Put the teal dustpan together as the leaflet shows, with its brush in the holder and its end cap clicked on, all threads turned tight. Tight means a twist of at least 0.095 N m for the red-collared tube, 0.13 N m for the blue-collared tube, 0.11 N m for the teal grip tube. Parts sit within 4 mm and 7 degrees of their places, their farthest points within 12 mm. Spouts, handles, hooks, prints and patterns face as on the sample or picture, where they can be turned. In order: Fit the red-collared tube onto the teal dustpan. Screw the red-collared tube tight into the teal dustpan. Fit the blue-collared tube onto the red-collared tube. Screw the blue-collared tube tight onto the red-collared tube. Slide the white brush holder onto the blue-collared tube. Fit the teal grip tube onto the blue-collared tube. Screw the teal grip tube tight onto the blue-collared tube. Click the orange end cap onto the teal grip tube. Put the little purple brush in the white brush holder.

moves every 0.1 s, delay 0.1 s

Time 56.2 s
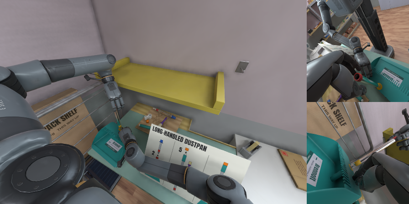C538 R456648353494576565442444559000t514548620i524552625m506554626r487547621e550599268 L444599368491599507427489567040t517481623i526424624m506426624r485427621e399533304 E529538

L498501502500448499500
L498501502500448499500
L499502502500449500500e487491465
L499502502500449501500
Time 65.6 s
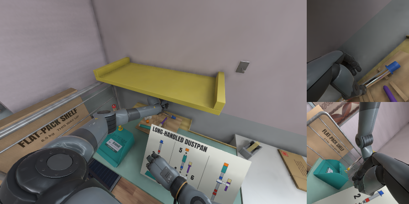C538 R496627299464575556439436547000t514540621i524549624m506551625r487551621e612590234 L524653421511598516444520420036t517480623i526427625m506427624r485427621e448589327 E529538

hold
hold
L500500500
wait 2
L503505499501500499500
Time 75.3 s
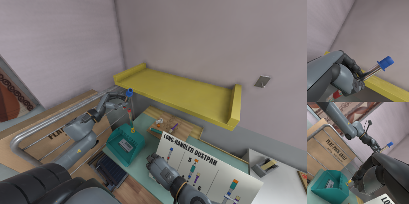C538 R495627299463575556439436547000t514540621i524550625m506551625r487551621e611590235 L467578354591521536522548415012t517470623i524442625m506441624r486440621e395597237 E529538

Rt501500500
hold
Ri500502500
Ri500502500
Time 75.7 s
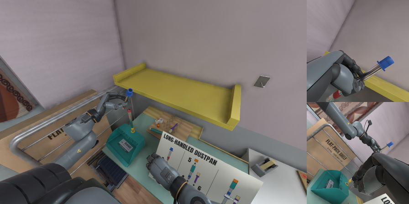C538 R496627299464575556439436547000t514540621i524549625m506551625r487551621e612590234 L467578354591521536522548415012t517470623i524442625m506441624r486440621e396597237 E529538

hold
R499500501
R496504506501501500500 L497497506497502497500
R493508513502503500500 L495494512493504494500
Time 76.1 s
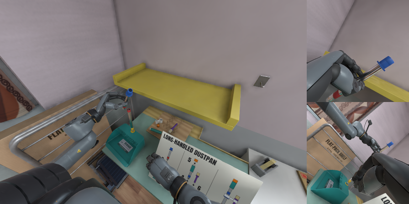C538 R495627299464575556439436547000t514540621i524549624m506551625r487551621e612590235 L467578355591521536522548415012t517470623i524442625m506441624r486440621e396597237 E529538

R490513522502505499500 L493492517490504492500
R487517530503506498500 L492491520488504491500
R485520535503508498500e472519521 L493490520487504490500
R484521537503509498500e468518522 L494490519486503490500
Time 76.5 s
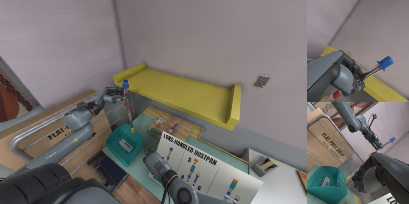C538 R490635312471573562443435550000t514540621i524549624m506551625r487551621e601599242 L464573363596513525521528406012t517470623i524442625m506441624r486440621e387587248 E529538

R483520538503509497500i500503501e465518521 L495490517485503491500
R483519539502509497500e463516519 L496492516486502491500
R484519540501510497500e461513519 L497499515486501491500
R484519541500510496500i500502500e459510519 L498506513487500492500
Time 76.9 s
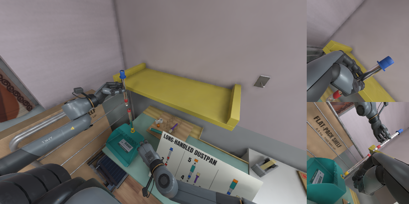C538 R483644330483572568447436555000t515540621i524551625m506551625r487551621e585606251 L462571370598504519519503402012t517470623i524442625m506441624r486440621e383576256 E529538

R484518541499510495500e457508518 L499512507492500496500
R484517541498510495500e455504517 L500515502
R486516538497510495500e455501516 L500511499
R487513534496509496500
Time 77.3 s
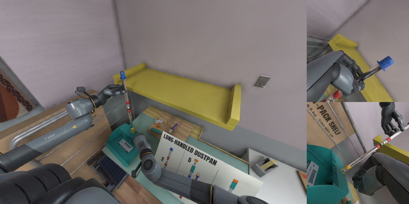C538 R476652347499574567451441565000t515540621i524549624m506551625r487551621e566607258 L462576372598502519519495402012t517470623i524442625m506441624r486440621e383577258 E529538

R490510527496506497500
R494507519497504497500e476493510
R498504510499503498500e487493507
hold
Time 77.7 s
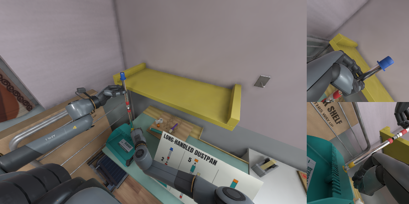C538 R474655356507577564454446570000t515540621i524549624m506551625r487551621e555605262 L462576372598502519519496402012t517470623i524442625m506441624r486440621e383577257 E529538

hold
Lt501483495
hold
Rt500501500
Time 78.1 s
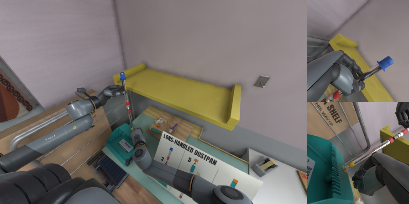C538 R473655356507577564454446570000t515540621i524549624m506551625r487551621e554605262 L462576372598502519519496402012t516470623i524442625m506440624r486440621e383577258 E529538

R500503500 L500501500
R499509500i500502500 L501505500
R499513500 L501507500
R499515500 L500505500
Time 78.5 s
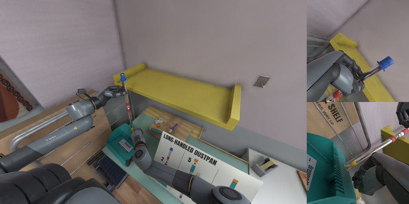C538 R473658356507577564454446570000t514540622i524549624m506551625r487551621e552606262 L462578372598502519519496402012t516470623i524442625m506440624r486440621e383578257 E529538

R499514500 L500504500
R500512499t502505499i500500499m500497499 L500503499
R501512500t504514495i499491496m500492497r500496500 L500503501
Rt504508498i499492497m500493497
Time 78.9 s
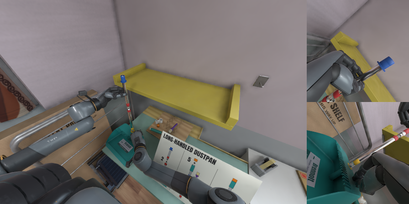C538 R473661357507576565454445570000t512545620i524550625m506553626r487551621e550606262 L462579372598502519519496402012t516470623i524442625m506440624r486439621e383579258 E529538

R500511502t504502500i500494498m500494497
Rt504499502i500496499m500495498
R501511502
Rt504500501i500495498
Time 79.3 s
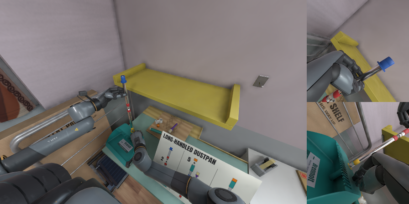C538 R473661357507576565455444570000t513546620i524551625m506554626r487547621e550606262 L462579372598502519519496402012t516470623i524442625m506440624r486439621e383579259 E529538

hold
L499502505
L498503506
hold
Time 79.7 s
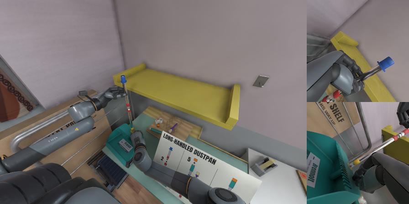C538 R473661357506576565455444569000t513546620i524551625m506554626r487547621e550606262 L462579373598502519519496402012t516470623i524442625m506440624r486439621e383579259 E529538

hold
L499502504499502499500
L499502506499510499500
L498502509498519500500
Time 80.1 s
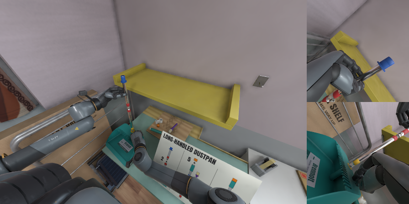C538 R473661357506576565455444569000t513546620i524552625m506554626r487547621e550606263 L462579373599501516516496401012t516470623i524442625m506440624r486439621e383578260 E529538

L499501509498524500500
L501502508499524500500
L501502507500524499500
L501502507500524499500
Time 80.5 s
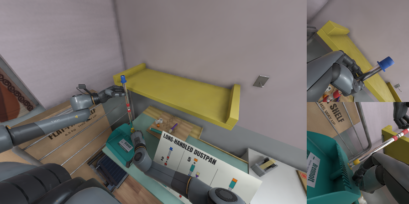C538 R473661357507576565455444569000t513546620i524552625m506554626r487547621e550606262 L462580374597501477477494403012t516470623i524442625m506440624r486439621e383559280 E529538

L502501507500521500500t503483495r500501500e515482540
L502499506500518501500e515488533
L501498505500515500500e513493526
L500498504500509500500
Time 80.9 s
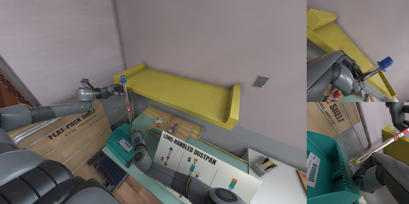C538 R473661357506576565455444569000t513546620i524552625m506554626r487547621e550607262 L462580374587502451451494413012t516470623i524442625m506440624r486439621e389553295 E529538

hold
hold
Lt503485495i499508497
L500499502500501499500t502493498i500504498m500502499r500501500
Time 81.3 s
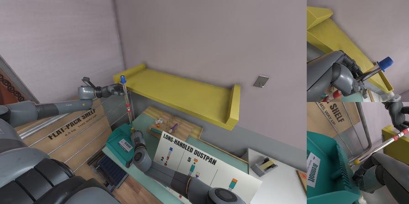C538 R473661357506576565455444569000t513546620i524552625m506554626r487547621e550606262 L462580374586502448449494415012t515470623i524442625m506440624r486439621e390554296 E529538

L499499501t500501500i500499500m500499500r500499500
L498498500
L495492500499498501500t501502500i500499500m500498500r500498500
L493488502499495501500t501502500i500498500m500498500r500498500
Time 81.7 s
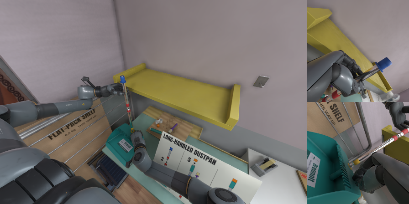C538 R472661357506576565455444569000t513546620i524552625m506554626r487547621e550606262 L461578373586502449449494414017t515471623i525439625m506437625r486437622e390551295 E529538

L490486504500490499500t500504500i500497499m500497499r500496500
L485487507500484498500t500509500i501488499m500490499r499491499
L479490511500479497500t501511500i502484499m500487500r499489500
L478491516502476496500t501508500i501488500r499491500
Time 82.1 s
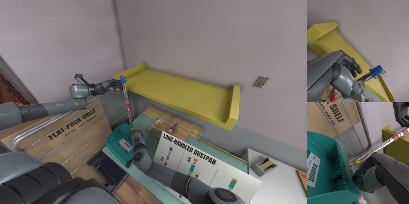C538 R473661357506576565455444569000t513546620i524552625m506554626r487547621e550606262 L456571376595500469469495405035t516480623i526428624m506428624r485428621e385553285 E529538

L483493520501475496500t501503500i500495500
L489494522500474497500
L494494524498474498500
L499492524496475499500
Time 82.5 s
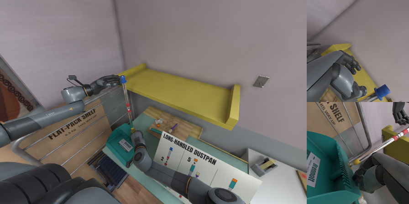C538 R473661357506576565455444569000t513546620i524552625m506554626r487547621e550606262 L451567386600496507507496400043t517483623i526423624m506423624r485424621e382564273 E529538

L504491522494476501500
L507490521492477502500
L510487519490478503500
L511485516487478503500e506512516
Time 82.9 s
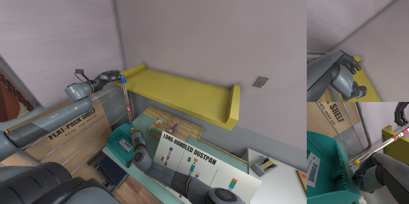C538 R473661357506576565455444569000t513546620i524552625m506554626r487547621e550606262 L453562394593500537537489408043t517483623i526423624m506423624r485424621e383571272 E529538

L511484513485479504500e506503523
L511483510483481505500e505488529
L511482507482482505500e506472534
L510482504480483504500e507461533
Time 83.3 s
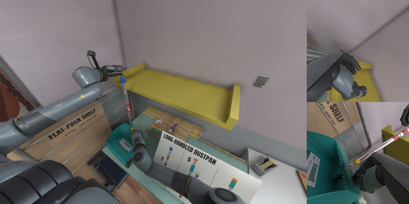C538 R473661357506576565455444569000t513546620i524552625m506554626r487547621e550606262 L458553398575519563566471431043t517483623i526423624m506423624r485424621e386568285 E529538

L508482500478485504500e509453529
L507482496477487503500e512448525
L506483493476489503500
L504484490475490503500
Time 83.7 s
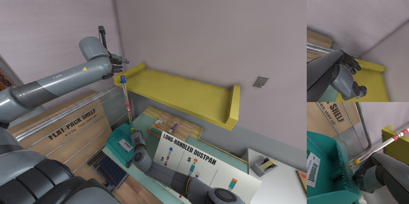C538 R473661357506576565455444569000t513546620i524552625m506554626r487547621e550607262 L460546396560545566579456458043t517483623i526423624m506423624r485424621e391547296 E529538

L503486488475491502500
L502488486475493502500
L501490484474494501500
L501493483474494501500
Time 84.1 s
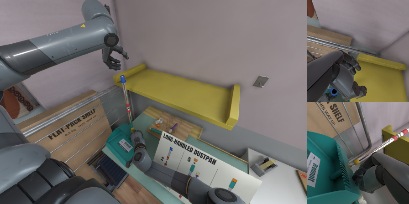C538 R473661357506576565455444569000t513546620i524552625m506554626r487547621e550607262 L461541388551569552584448487043t517483623i526423624m506423624r485424621e400527299 E529538

L501498483474494501500
L501504483474494501500
L502513482475495501500
L502521483476495502500
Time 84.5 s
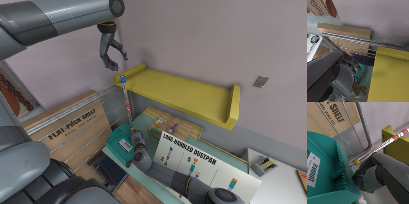C538 R472661357506576565455444569000t513546620i524552625m506554626r487547621e550607262 L462542377546585527585450514043t517483623i526423624m506423624r485424621e410513299 E529538

L500530489482496502500e511497506
L499535496489498501500e501506506
L498531501
L498523504500500500500
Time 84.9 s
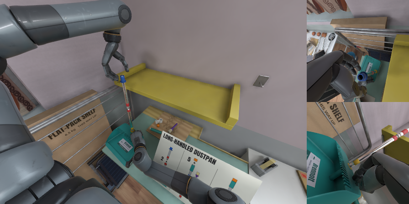C538 R472661357506576565455444569000t513546620i524552625m506554626r487547621e550606262 L462555373543589512585455527043t517483623i526423624m506423624r485424621e412513301 E529538

L499513504
hold
hold
hold
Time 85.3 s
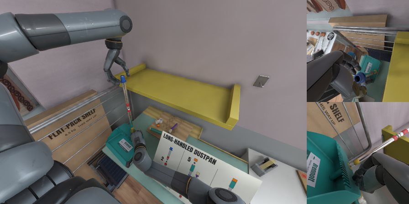C538 R473661357506576565455444569000t513546620i524552625m506554626r487547621e550606262 L462558373543589513585455526043t517483623i526423624m506423624r485424621e411514301 E529538

L499501503499500504500t500497500i500502500m500502500r500503500
L499501503497499508500t500495500i500504500m500505500r500505500
L500501504498500506500i500504500r500505500
L500501504499501502500t500496500i500504500m500505500r501506500
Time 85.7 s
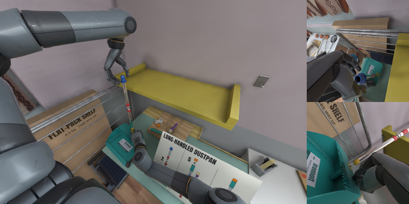C538 R472661357506576565455444569000t513546620i524552625m506554626r487547621e550606262 L462558373536593511589462527035t517479623i526427624m506427624r485428621e415511302 E529538

Lt500497500i500504500m500505500r500506500
Lt500497500i500504500m500505500r501506500
Lt500497500i500503500m500505500r501506500
L500502504500501500500t500497500i500504500m500505500r501506500
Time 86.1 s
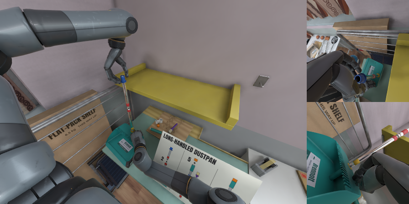C538 R473661357506576565455444569000t513546620i524552625m506554626r487547621e550606262 L462557373536593511589463527028t517476623i526431624m506433624r486434621e416511302 E529538

Lt500497500m500505500r501506500
Lt500496500i500504500m500505500r501506500
Lt500496500i500503500m500505500r501506500
L498502503500503500500t500499500i500504500m500500499r501506500
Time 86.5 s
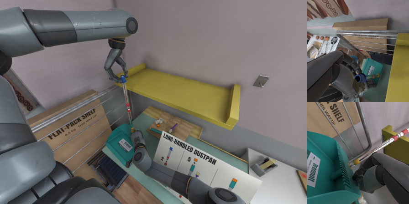C538 R473661357506576565455444569000t513546620i524552625m506554626r487547621e550606262 L462557373536593511589463526020t517473624i525435624m506438625r487443621e416511302 E529538

L499502505500521500500t500493499i500502500m500502499r500499499
L499502506500541499500t502477492i499510496m500506497
L499503506500550499500t503470489i499515495m500509497
L500503506500551500500t503471488i499517494
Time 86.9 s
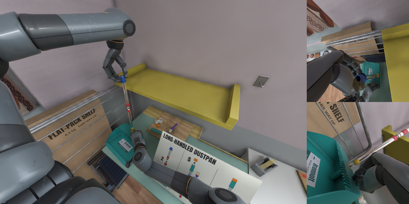C538 R473661357506576565455444569000t513546620i524552625m506554626r487547621e550606262 L462557373536593492590463479015t517469623i525437624m506438624r486442620e411515301 E529538

L501503507500552500500t503471488m500511496
L501503507500552499500t504468485i499518493m500512495
L501503506500551499500t504465482i498520492m500514494
L501503505500551499500
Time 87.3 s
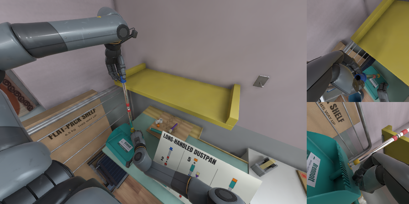C538 R473661357506576565455444569000t513546620i524552625m506554626r487547621e550606262 L462557373519593469550464421014t517468623i525437624m506438625r486442621e406519301 E529538

L502503504499552499500t504465483
L502503504499552499500
L502503503499551499500
L502503502498551499500
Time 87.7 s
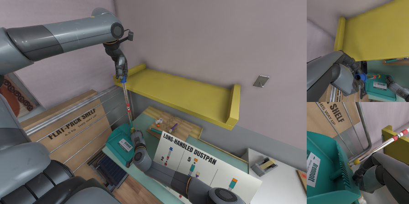C538 R473661357506576565455444569000t513546620i524552625m506554626r487547621e550606262 L463558374491593465480464409014t517467623i525437624m506438625r486442621e404522300 E529538

L501503502498552499500
L501503502499552500500e507497505
L501503501499551500500
L500503500498551501500
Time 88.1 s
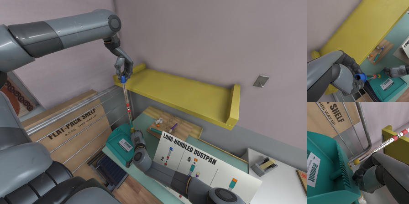C538 R473661357506576565455444569000t513546620i524552625m506554626r487547621e550607262 L463558373469593481422464449014t517467622i525437624m506438625r486442621e407520302 E529538

L499503500499552501500
L499503500499552501500
L498503501499552501500
L498503501499552502500
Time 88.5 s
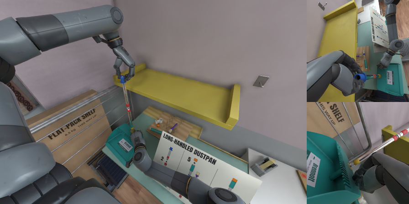C538 R472661357506576565455444569000t513546620i524552625m506554626r487547621e550607262 L463558373465593509409464519014t517467622i525437624m506438625r486442621e412517304 E529538

L497503501500552502500
L497503501500551502500
L496503502500551502500
L496503502500552502500
